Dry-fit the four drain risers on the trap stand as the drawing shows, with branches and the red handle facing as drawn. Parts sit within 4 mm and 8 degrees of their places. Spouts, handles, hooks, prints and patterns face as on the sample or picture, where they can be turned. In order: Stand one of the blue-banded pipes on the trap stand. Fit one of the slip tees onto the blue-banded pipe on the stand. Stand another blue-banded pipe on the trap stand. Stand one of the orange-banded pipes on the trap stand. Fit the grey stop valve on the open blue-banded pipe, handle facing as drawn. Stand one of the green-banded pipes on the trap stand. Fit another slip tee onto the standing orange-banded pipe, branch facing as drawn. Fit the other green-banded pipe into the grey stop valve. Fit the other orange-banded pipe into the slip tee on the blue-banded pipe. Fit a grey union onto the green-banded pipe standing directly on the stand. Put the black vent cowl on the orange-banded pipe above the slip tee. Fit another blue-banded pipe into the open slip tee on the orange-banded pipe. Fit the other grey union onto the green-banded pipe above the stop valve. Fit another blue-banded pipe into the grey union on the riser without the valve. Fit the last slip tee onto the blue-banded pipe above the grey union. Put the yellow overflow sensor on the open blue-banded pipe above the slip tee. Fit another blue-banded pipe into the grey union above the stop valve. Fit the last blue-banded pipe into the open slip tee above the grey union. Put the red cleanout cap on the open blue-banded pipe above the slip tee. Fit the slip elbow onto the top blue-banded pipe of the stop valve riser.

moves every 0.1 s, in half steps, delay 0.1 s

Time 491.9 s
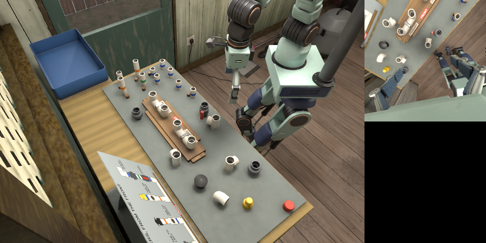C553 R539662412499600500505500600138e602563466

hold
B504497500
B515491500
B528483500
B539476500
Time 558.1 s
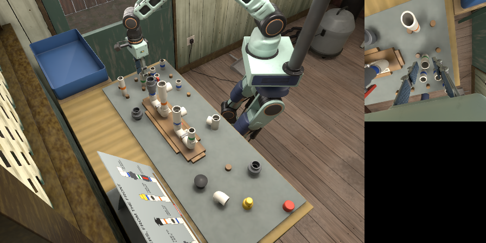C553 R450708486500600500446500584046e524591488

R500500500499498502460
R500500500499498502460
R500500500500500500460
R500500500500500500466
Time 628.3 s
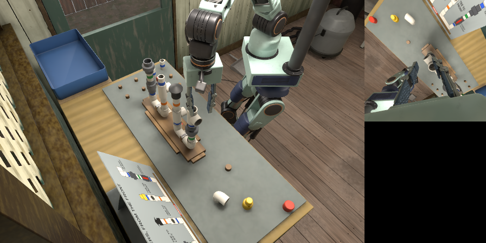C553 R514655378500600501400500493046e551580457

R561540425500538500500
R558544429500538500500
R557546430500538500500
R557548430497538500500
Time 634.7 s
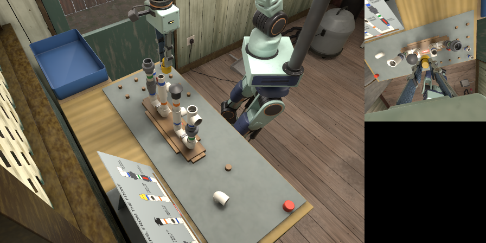C553 R481639427499600499446500584022e554571476

R475550531
R491534513
hold
hold
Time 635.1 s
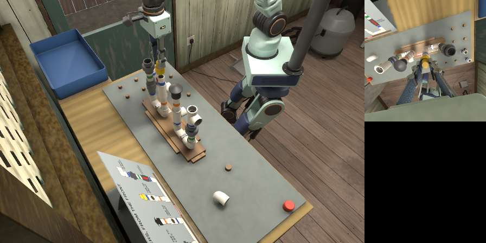C553 R478646432499600500446500584022e553571477

hold
hold
hold
R501514498
R500528497501500498500
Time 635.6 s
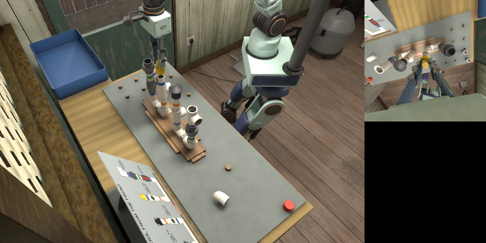C553 R478646432499600500446499584022e553571477

R498528499
R500518500
R502514501
R500514500
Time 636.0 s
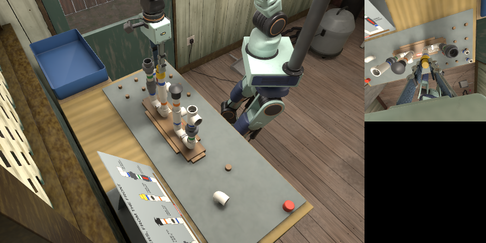C553 R478652431500600501446499584022e552572477

R500516500
R502518501
R502524501
R500528500
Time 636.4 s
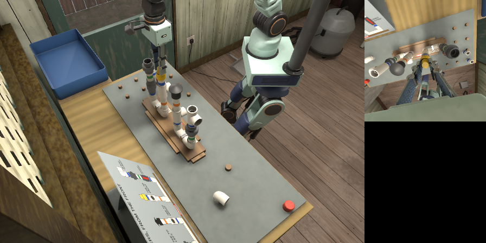C553 R478654431499600500446499584022e552572477

R501532498
R503534500
R503536500
R500534500
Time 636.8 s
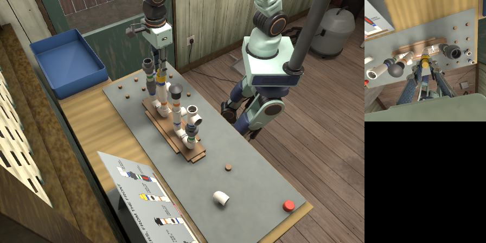C553 R478657431499600500446499584022e552572477

R500530500
hold
hold
R500516500
R500504500501500496523
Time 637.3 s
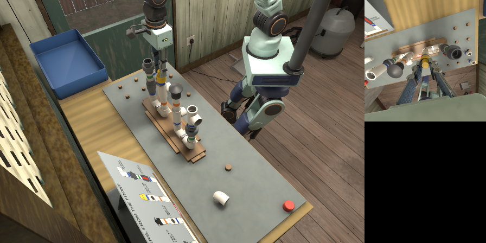C553 R478657431498600500446499584022e552572477

R501502498
R501500498
hold
hold
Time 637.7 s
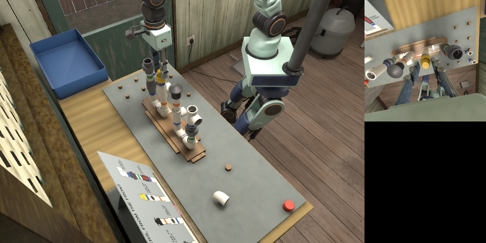C553 R478657431500600500446500584046e551572477

hold
R499496502
R500468503
R497442510
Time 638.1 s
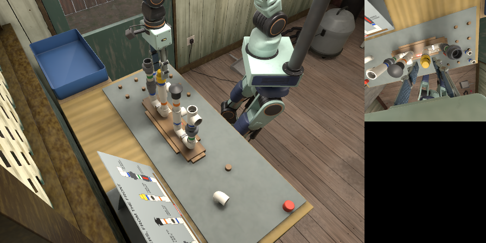C553 R478654432500600500446500584045e551572477

R490444545
R479464581
R474494602500500500500
R473514606
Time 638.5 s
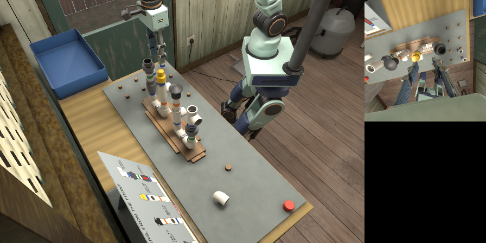C553 R475646446500600500445500584045e554570483

R475528607
R476532606
R475538603
R474544602
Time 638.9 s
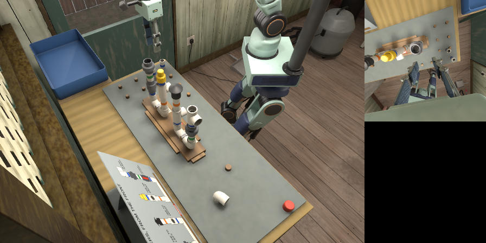C553 R469653469500600500445500584045e553569489

R476554596
R476562591
R481572585
R482580573
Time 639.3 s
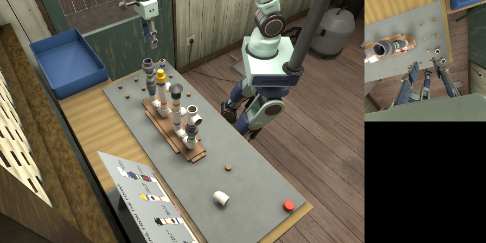C553 R464666489501600500445500584045e548572494

R486590561
R487598549
R492604536
R494604525
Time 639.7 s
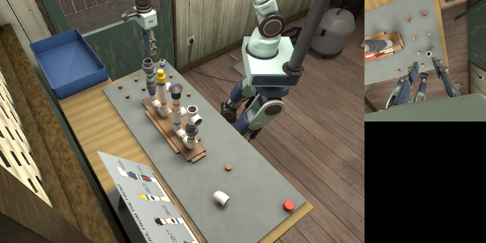C553 R462687500501600500445501584045e539577498

R497588515
R500568507
R500536500
hold
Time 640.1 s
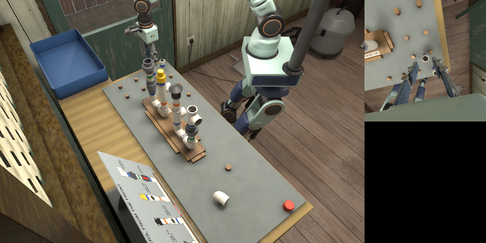C553 R461702502501600500445500584045e532582499

R501500498
hold
R500504500
R500520500
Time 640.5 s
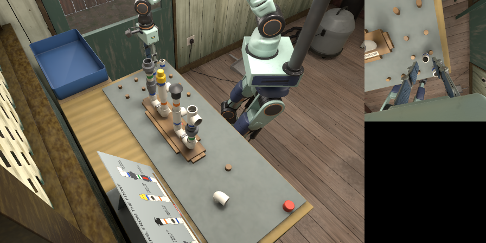C553 R461702502500600500445500584045e533582499

R499540502500500503500
R499546502
R500542500
R500532500
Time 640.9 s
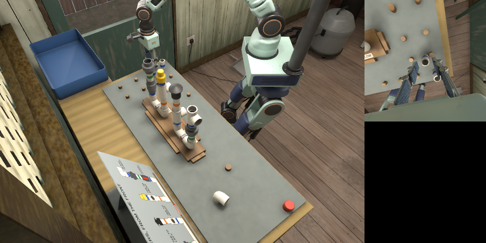C553 R461711502499600501445499584045e529585499

R500520500
R500510500
hold
hold
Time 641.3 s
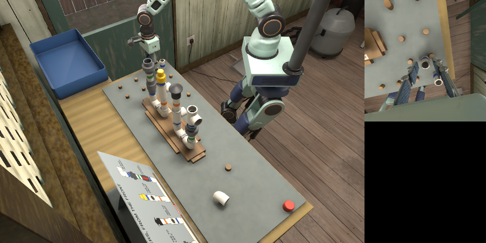C553 R461714502499600501445499584045e528587499

R500500500500500500460
R500500500500500500460
R500500500500500500460
R500500500500500500461
hold
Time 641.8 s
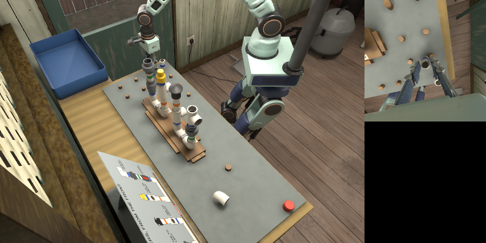C553 R461714502499600501445499584026e528587499

hold
hold
hold
R500468500
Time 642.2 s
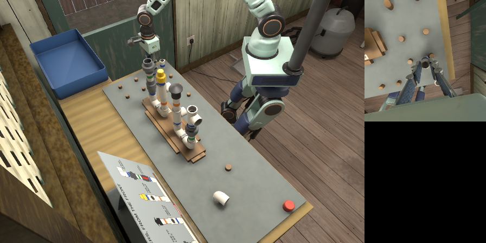C553 R461714502499600501445499584025e528587499

R501434498
R502406494
R500398486
R500392476
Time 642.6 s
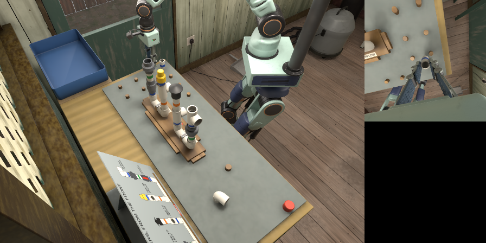C553 R461699501499600501445499584025e536579498

R502394467
R503400458
R502404450
R503408441
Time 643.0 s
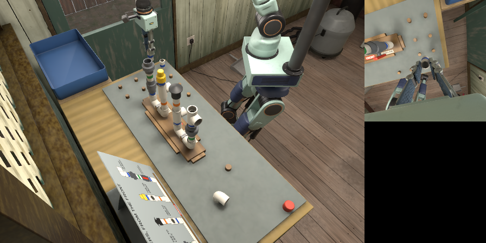C553 R462677494499600501445499584025e545573495

R505410435
R504416429
R505420425
R506424420
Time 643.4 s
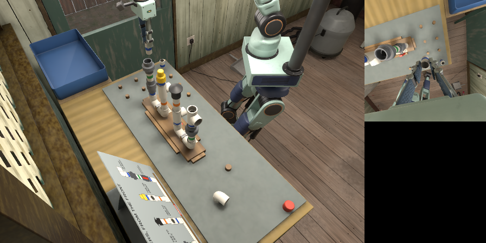C553 R463658479499600501445499584025e549571491

R505426417
R506432413
R505446415
R503478431
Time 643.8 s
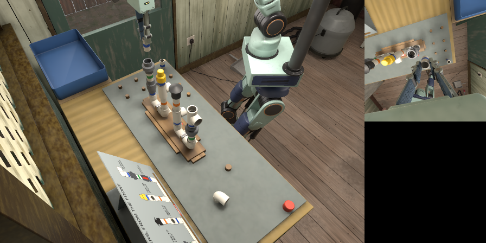C553 R464642461499600501446499584025e548572485

R502510452
R502518477
hold
hold
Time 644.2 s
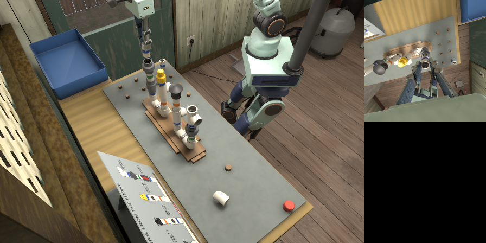C553 R464642452499600501446499584025e547573483

hold
R498516499
R498528499500500497500
R498528499
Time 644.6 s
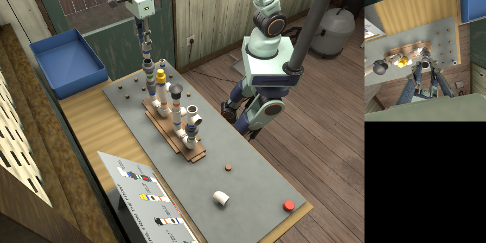C553 R465645452499600501446499584025e546573483

R499518502
R502514501
R500516500
R500516500
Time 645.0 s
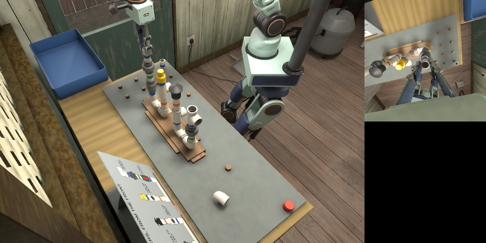C553 R464649452500600500446500584025e546574483

R500520500
R500524500
R500528500
R500532500
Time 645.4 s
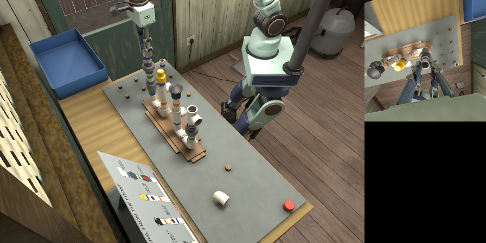C553 R464650453499600500446499584025e546574483

R500532500
R502532501
R500532500
R500528500
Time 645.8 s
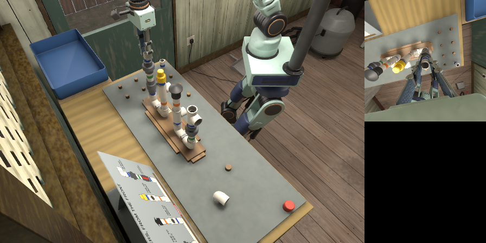C553 R464653453499600500446500584026e546574483

hold
hold
R500514500
R500504500502500497520
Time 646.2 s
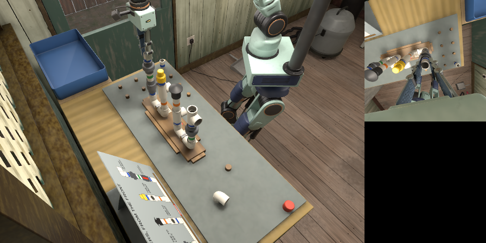C553 R465653453499600500446499584025e546574483

R500502500
R500500500
hold
hold
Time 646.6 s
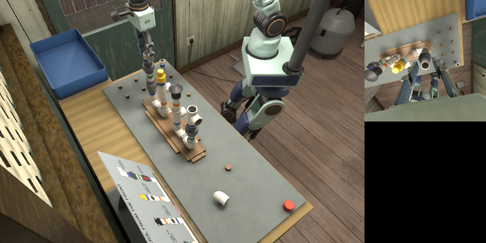C553 R464653453500600501446499584045e546574483

hold
R500496500
R500470500
R501442506
R505434531
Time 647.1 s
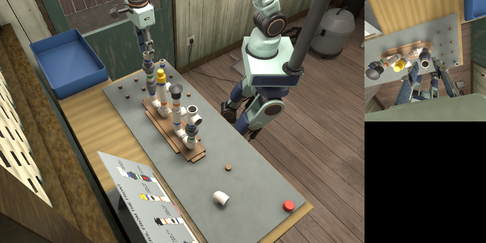C553 R465647453500600501446499584045e546573483

R507450559
R509488583
R511530591
R511554591
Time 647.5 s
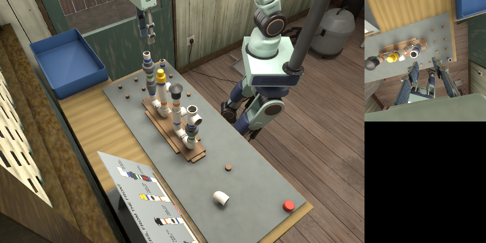C553 R467644469500600501446499584045e551570489

R511560587
R510566586500500500500
R511568584
R511572581
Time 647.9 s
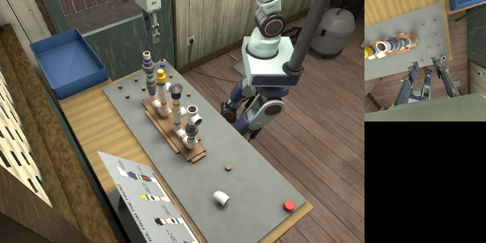C553 R469656485500600500445500584045e554569493

R508572577
R508574575
R509578573
R510582569
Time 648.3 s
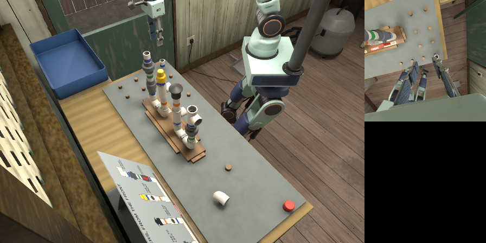C553 R471672502500600500445500584045e552569498

R509588563
R506590553
R506590543
R503578527
